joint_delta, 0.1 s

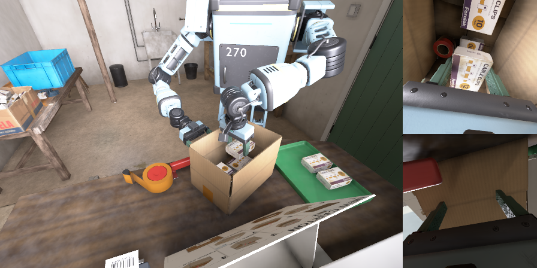R joints 34 41 -57 95 135 -16 85, 461 -81 92, 48 85 -21, -87 49 0, 100. L joints 96 6 -107 65 98 -83 29, 485 40 129, -18 11 -98, -50 -87 0, 65. Torso joints 503. Base. Camera 1029 84 586, -76 -26 -59, -31 95 -2

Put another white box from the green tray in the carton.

R501501500501500501500500 L459483485457479532482490 B500500500
